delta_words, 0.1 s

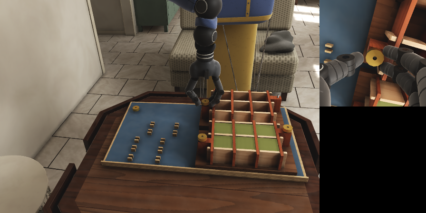R 122 623 925, 0 100 0, 100 0 2, 29, tips 0 -27 176, 15 26 178, -15 24 178. Camera 1493, -5 57 82, 100 8 0

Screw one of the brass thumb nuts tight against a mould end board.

R up 1 ccw 25 open 1t500500500i500499500m500502500
